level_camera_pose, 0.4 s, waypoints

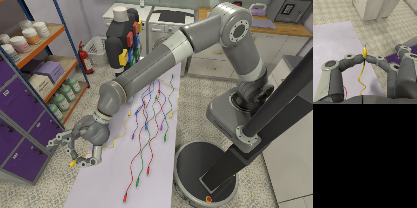R -261 553 204, -52 67 -53, -80 -18 57, 4, tips 0 -15 158, 30 94 176, 0 12 161, -30 94 176. Base. Camera 887, 3 76 64, 100 -3 0
R435638301448567447420482557004t500500500i500500500m500500500r500500500 B500500500

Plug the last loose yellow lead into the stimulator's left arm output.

R442611299440562449426483566000t500518488i500501500m500472479
